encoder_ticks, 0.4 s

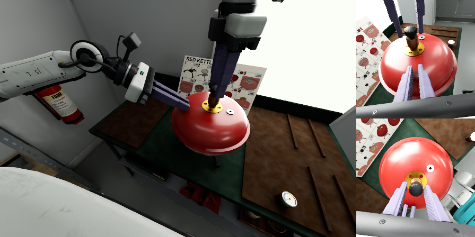R joints 135 -3 -120 64 -37 88 116, 467 22 314, 1 0 -100, -89 -45 -1, 42. L joints 86 73 -75 126 -68 46 -20, 433 107 260, 31 -77 -56, -93 -38 -1, 13. Torso joints 370. Base. Camera 145 27 500, 66 23 -72, 33 -94 0
3584,2017,681,2771,1629,3051,3365,42,3032,2873,1190,3480,1275,2570,1823,13,370,0,0,2048

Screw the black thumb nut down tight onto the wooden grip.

3526,2043,782,2770,1526,3094,2830,42,3029,2867,1183,3478,1265,2572,1828,13,370,0,0,2048
